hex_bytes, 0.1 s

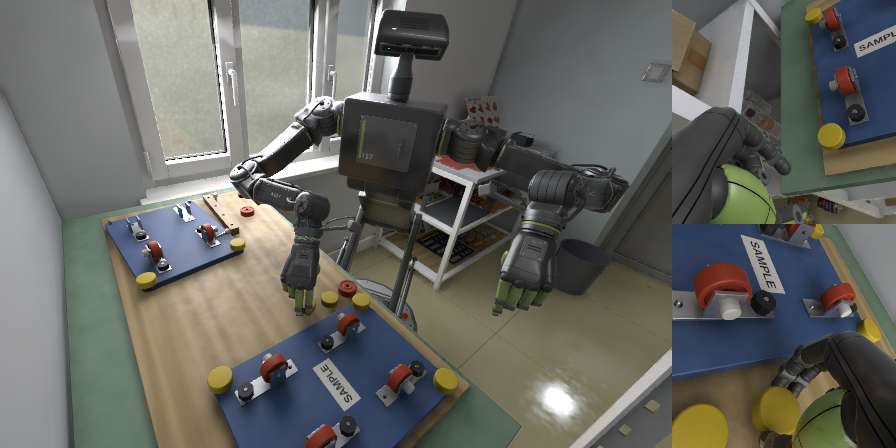R -26 527 506, 1 100 0, -13 0 -99, 33, tips 15 22 124, 24 71 125, 6 71 125, -9 41 57, -22 41 51. L 331 389 401, 0 100 0, 52 0 85, 14, tips 15 -26 124, 15 -67 125, 6 -43 74, -9 -40 66, -21 -39 59. Base. Camera 565, 4 52 85, 100 -8 0

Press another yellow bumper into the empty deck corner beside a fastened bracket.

7B27E77617FF7FF834D0A800800800800800800800800800800800800800800800800800800800800800DA0800800800800800800800800800800800800800800800800800800
